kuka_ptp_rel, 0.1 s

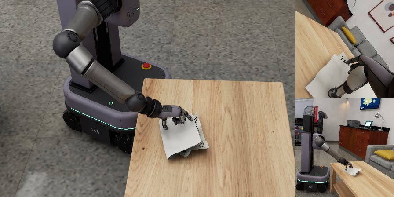R joints 129 75 16 98 3 -19 -101, 491 -295 455, 24 19 -95, 75 59 30, 57, tips 13 -7 103, 12 89 104, 6 36 62, -8 34 55. Torso joints 366. Camera 1108 -1379 1699, -42 61 -67, 85 53 -5

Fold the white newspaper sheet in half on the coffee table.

PTP_REL {A1 2.63, A2 -0.38, A3 -2.01, A4 0.52, A5 -0.70, A6 -0.04, A7 1.37}
GRIP(56.2)
